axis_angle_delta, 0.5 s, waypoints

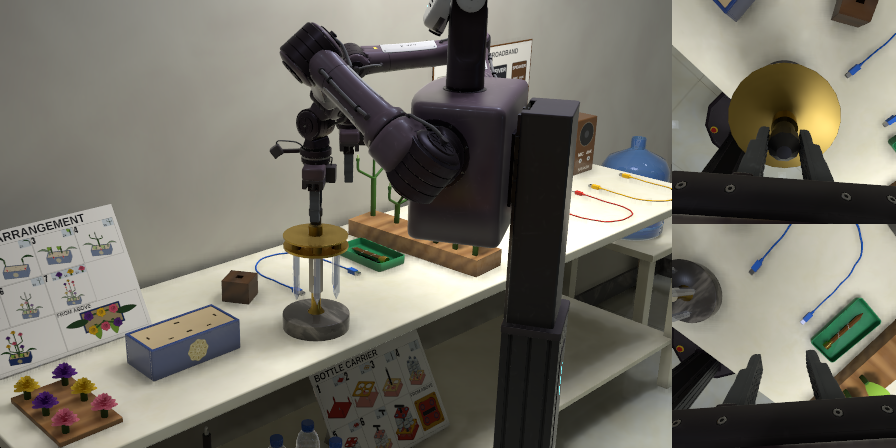R 410 -391 295, 0 0 -100, 34 -94 0, 46. L 400 -138 278, 0 0 -100, 23 -97 0, 31. Base. Camera -281 1675 967, 31 -89 -35, -94 -33 0

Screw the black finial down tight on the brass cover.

right position: 0.1 0.0 0.0; rotation: -0.37 0.78 -0.51 0.2
left position: 0.1 0.1 -0.1; rotation: 0.00 0.00 1.00 62.2; gripper: 4.6
base: 0.0 0.0 0.0
